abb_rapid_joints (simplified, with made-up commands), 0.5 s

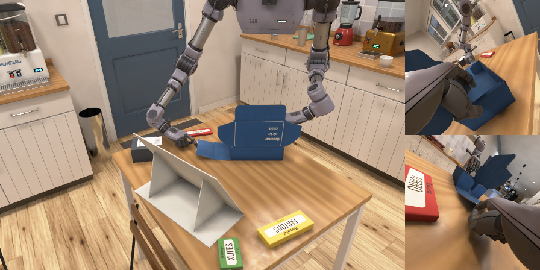R joints 3 28 47 93 -82 -124, 282 -345 -13, 7 38 -92, 19 90 38, 0, tips 33 78 94, 26 110 121, 5 40 64, -11 37 58, -27 36 55. L joints -29 3 118 56 -82 -86, 214 113 106, 4 -29 -96, -14 95 -29, 44, tips 15 -18 125, 23 -76 125, 5 -77 125, -13 -77 122, -34 -77 109. Torso joints 643. Base. Camera 1444 123 810, -82 -27 -51, -29 96 -4
T_ROB_R: MoveAbsJ [3.2,28.4,46.9,93.5,-81.9,-124.3], v10, fine, tool0;
T_ROB_R: g_MoveTo 0.0;
T_ROB_R: Set_thumb [33.0,77.9,94.2];
T_ROB_R: Set_index [26.5,110.2,121.2];
T_ROB_R: Set_middle [5.0,40.0,64.0];
T_ROB_R: Set_ring [-11.2,37.4,58.4];
T_ROB_R: Set_little [-26.9,36.3,54.5];
T_ROB_L: MoveAbsJ [-29.1,2.6,117.6,56.1,-81.6,-85.6], v10, fine, tool0;
T_ROB_L: g_MoveTo 43.6;
T_ROB_L: Set_thumb [14.8,-17.8,124.5];
T_ROB_L: Set_index [23.1,-76.3,125.5];
T_ROB_L: Set_middle [5.0,-76.6,125.0];
T_ROB_L: Set_ring [-13.4,-76.6,121.8];
T_ROB_L: Set_little [-34.4,-77.1,109.2];
Set_torso [643.1];
Set_base [0.0,0.0,0.0];

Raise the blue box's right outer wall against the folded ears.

T_ROB_R: MoveAbsJ [2.4,28.2,48.3,93.7,-81.1,-123.3], v20, fine, tool0;
T_ROB_R: Set_index [26.4,110.0,120.8];
T_ROB_R: Set_middle [5.0,40.0,63.9];
T_ROB_R: Set_ring [-11.0,37.5,58.8];
T_ROB_R: Set_little [-26.5,35.8,55.1];
T_ROB_L: MoveAbsJ [-27.3,3.6,116.6,57.0,-82.3,-85.2], v20, fine, tool0;
T_ROB_L: g_MoveTo 43.7;
T_ROB_L: Set_thumb [14.8,-17.6,124.5];
T_ROB_L: Set_index [23.1,-76.8,125.4];
T_ROB_L: Set_middle [5.0,-76.9,125.0];
T_ROB_L: Set_ring [-13.6,-76.0,121.6];
T_ROB_L: Set_little [-34.4,-77.3,109.2];
Set_base [-5.5,-6.8,0.7];
